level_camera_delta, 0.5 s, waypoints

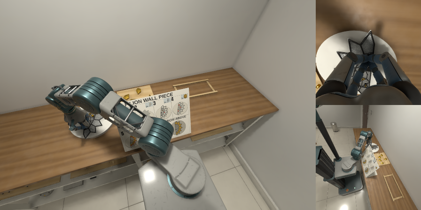R -459 689 378, -2 100 1, -90 -2 43, 3, tips 0 -10 157, 11 0 157, 0 11 157, -12 0 156. Base. Camera 742, 0 79 62, 100 0 0

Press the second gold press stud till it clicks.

R501506501500500499502t500498500i502500500m500502500r498500500 B500500500
